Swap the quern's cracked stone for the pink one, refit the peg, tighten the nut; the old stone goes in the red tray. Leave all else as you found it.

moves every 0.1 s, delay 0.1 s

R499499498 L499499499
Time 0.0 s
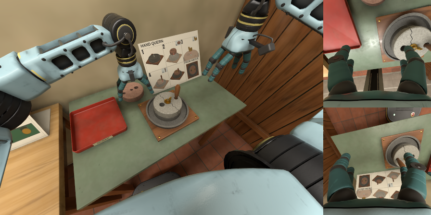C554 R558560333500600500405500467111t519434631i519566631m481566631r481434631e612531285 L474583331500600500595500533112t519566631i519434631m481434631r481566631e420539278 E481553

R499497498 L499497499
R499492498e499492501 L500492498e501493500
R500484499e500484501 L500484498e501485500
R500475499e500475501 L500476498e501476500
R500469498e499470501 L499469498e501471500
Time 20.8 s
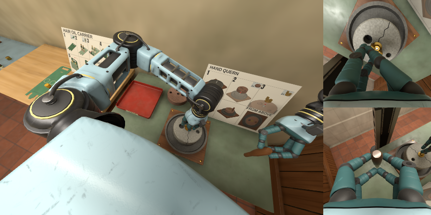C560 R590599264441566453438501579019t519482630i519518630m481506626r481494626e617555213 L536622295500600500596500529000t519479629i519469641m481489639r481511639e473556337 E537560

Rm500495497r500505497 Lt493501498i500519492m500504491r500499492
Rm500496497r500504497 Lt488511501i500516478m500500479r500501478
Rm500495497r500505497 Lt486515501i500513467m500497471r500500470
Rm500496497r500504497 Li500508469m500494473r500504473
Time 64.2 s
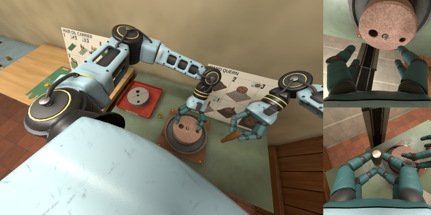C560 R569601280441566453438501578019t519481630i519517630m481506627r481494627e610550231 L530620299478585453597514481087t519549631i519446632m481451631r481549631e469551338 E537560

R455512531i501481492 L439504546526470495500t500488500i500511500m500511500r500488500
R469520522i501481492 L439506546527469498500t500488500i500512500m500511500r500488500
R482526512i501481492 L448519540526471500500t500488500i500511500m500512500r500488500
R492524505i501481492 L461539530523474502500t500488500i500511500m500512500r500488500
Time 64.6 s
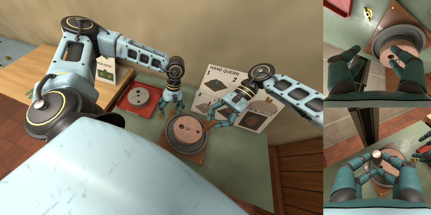C560 R554605292441566453438501579019t519481630i519517630m481506627r481494627e602553244 L510621316499597476598506519060t519535631i519458631m481463631r481536631e438547336 E537560

R498518501i501481492 L476554518518480503500t500493500i500512500m500512500r500488500e494514497
Ri501481492 L488558508511487502500t500495500i500512500m500506500r500495500e511513504
Ri501481492 L495550502506494501500t500497500i500511500m500506500r500495500e516512506
R500500498i501481492 L498537500t500495499i500505499m500506498r500494498e515511505
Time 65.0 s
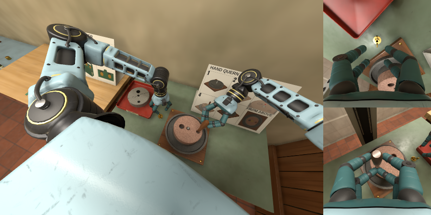C560 R552612294441566453438500579019t519481630i519517630m481506627r481494627e599557247 L500636325500600497590501544036t519524631i519471631m481475631r481524631e430550334 E537560

Ri501481492 L499523499t500489497i500513496m500517495r500483495e509509503
Ri501481492 L499511499t500497500i500505499m500505499r500495499
Ri501481492 L499504498t500502501i500501501m500498501r500503501
Ri501481492 Li500497502
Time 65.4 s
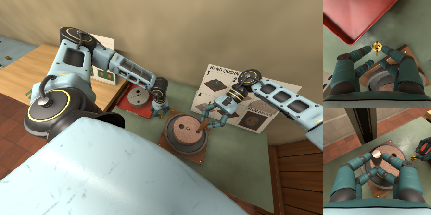C560 R551612294441566454439500579019t519481630i519517630m481506627r481494627e600557246 L499646325500600499589500546017t519515629i519482629m481486629r481513629e434553335 E537560

Ri501481492
Ri501481492
Ri501481492 Lt500501500
Ri501481492
Ri501481492 L501499499
R501500498i501481492
Ri501481492
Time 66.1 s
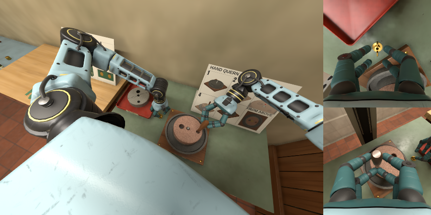C560 R551612294441566454439500579019t519481630i519517630m481506627r481494627e600557246 L499647325500600499589500546025t519521631i519479631m481480631r481521631e434553335 E537560

Ri501481492 L501499499
Ri501481492
Ri501481492
Ri501481492
Ri501481492
R499501498500500499500i501481492
R498502497501500498500i501481492
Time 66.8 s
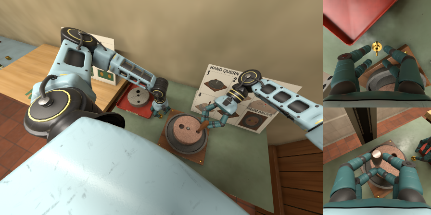C560 R552612294441566454439500579019t519481630i519517630m481506627r481494627e600557246 L500646325500600499589500546025t519521631i519479631m481480631r481521631e434553335 E537560

R498504497i501481492
R499505498501500498500i501481492
R500506498i501481492
R500507498i501481492
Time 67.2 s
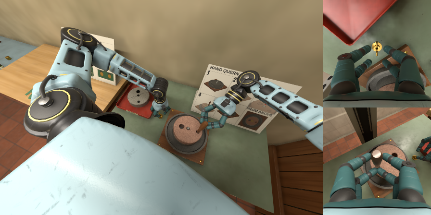C560 R551614294442568454439501579019t519481630i519517630m481506627r481494627e600557246 L500646325500600499589500546025t519521631i519479631m481480631r481521631e434553335 E537560

R500507498i501481492
R500507499i501481492
R500506499i501481492
R500506499i501481492
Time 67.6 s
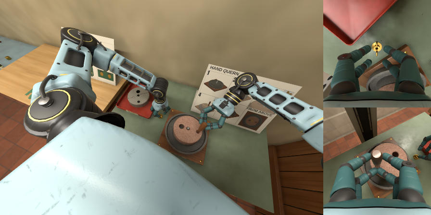C560 R551616293443568454439501579019t519481630i519517630m481506627r481494627e599558246 L500646325500600499589500546025t519521631i519479631m481480631r481521631e434553335 E537560

R500506498i501481492
R500507498i501481492
R500507498i501481492
R500507498i501481492
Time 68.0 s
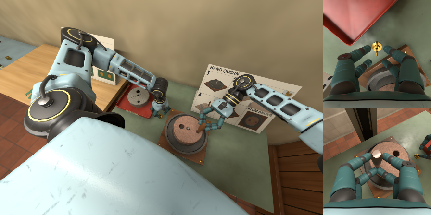C560 R551619293443568454439501579019t519481630i519517630m481506627r481494627e599559247 L500646325500600499589500546025t519521631i519479631m481480631r481521631e434553335 E537560

R500506499i501481492
R500505499i501481492
R500503499i501481492
Ri501481492
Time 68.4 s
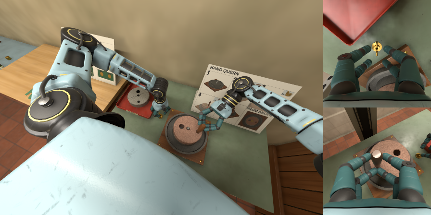C560 R551621293443568454439501579019t519481630i519517630m481506627r481494627e598560247 L500646325500600499589500546025t519521631i519479631m481480631r481521631e434553335 E537560

Ri501481492
Ri501481492
Ri501481492
Ri501481492
Rt500514495i501478490m500491496r500509496 L500503498t500499500i500501500r500499500
R501501498i501477489m500490495r500510495 L500510498
Rt500507498i501488496m500495498r500505498 L499516498t500497499i500504499m500503499r500497499
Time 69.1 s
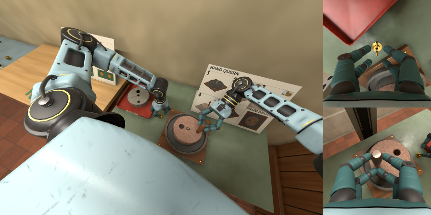C560 R551621293443568454439501579019t519481630i519517630m481506627r481494627e598560247 L500647325500600499589500546025t519521631i519479631m481480631r481521631e434553335 E537560

Rt500499500i500501500m500501500r500499500 L499519498t500494498i500510497m500509497r500491497
R500500499t500498500i500502500m500502500r500498500 L499519498501500500500t500498499i500504499m500503499r500497499
Rt500496500i500504500m500504500r500496500 L500516499t500494498i500510496m500509497r500491497
R499499499t500499500i500501500m500501500r500499500 L500512498t500498502i500502502m500501502r500499502
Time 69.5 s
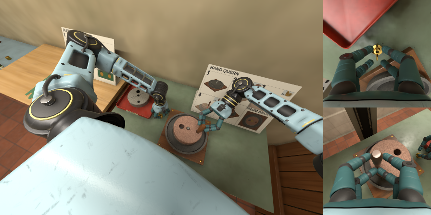C560 R551621293443568454439501579023t519480631i519519630m481507627r481493627e598561247 L500653325500600500589500546014t519517630i519486630m481485629r481515629e436556335 E537560

R500497498t500498500i500503500m500503500r500497500 Li500501502
R501494499t500494500i500508500m500515503r500485503 Lt500499501i500500502m500500502r500500502
R503489500m500517503r500483503 L500500499t500495500i500503501m500503501r500498501
R506480503t500495500m500516503r500484503 L500498499t500494500i500505500m500505500r500496500
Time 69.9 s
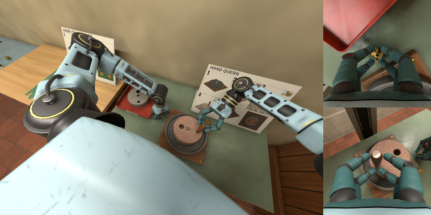C560 R551621293443568454439501579027t519478631i519521630m481510627r481491627e598560247 L499656325500600500589500546010t519515631i519488631m481486631r481514630e437557336 E537560

R510468506m500510502r500490502 L500495499m500505500r500496500
R520461500t500499500r500494501 L500489499500502500500t500495500i500505500m500505500r500495500
R533461486501499499500i500501501m500503501 L500483499500507500500t500500499i500500499m500505500r500496500
R545468470503498497500 L500474499500518500500t500498499i500503499m500502499r500499499
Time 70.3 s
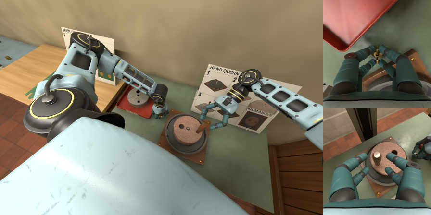C560 R553614295443568455439501579040t519472631i519528631m481527630r481474630e599556247 L499655325500600500589500546003t519510632i519491631m481490631r481510631e437557335 E537560

R552476456506495493500 L501464498500532501500t500492496i500512494m500510495r500490495
R555483448509493490500m500501500 L501456498500545501500t500486494i500521490m500518490r500482490e490479498
R554487445511491488500 L501452498500554501500t500483492i500525486m500523487r500477487e489478497
R551489448512491487500 L503452497500558500500
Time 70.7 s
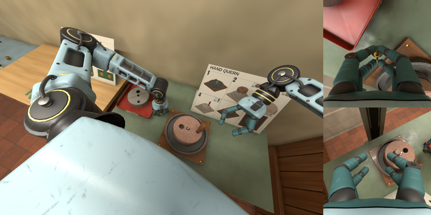C560 R571603283449575457436500577041t519471631i519529631m481528631r481472631e610548232 L500644325500600500599500516000t519508631i519492631m481492631r481509630e433552335 E537560

R545490453513491486500 L507453493500559500500t500485492
R536492462512492488500 L514458488500560500500r500479488e509483502
R526494473509493490500 L522465481500560501500e521482508
R516497483505495494500 L529475476500560501500e534482511
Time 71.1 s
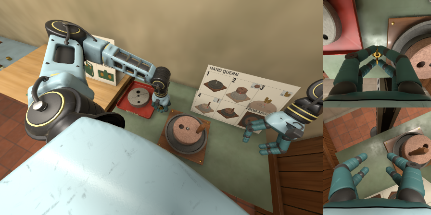C560 R587601268465587466429499570041t519471631i519529631m481529631r481472631e618543212 L502629323501600500587500450000t519507630i519492631m481493630r481508630e431547334 E537560

L534484472500560500500
L536493471500560500500
L537496469499560500500
L538499468499555500500
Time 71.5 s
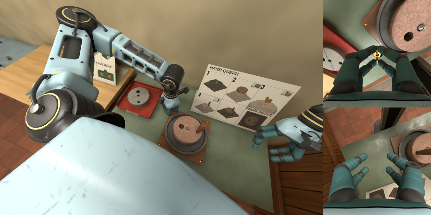C560 R591599264471590468426500567041t519471631i519529631m481529631r481472631e618542206 L512622315500600501534501406000t519507630i519492631m481493630r481508630e444541338 E537560

L538499468499546500500e554496501
R499499499501500500500 L538500468500533499500
L538501468500519499500
L534502471
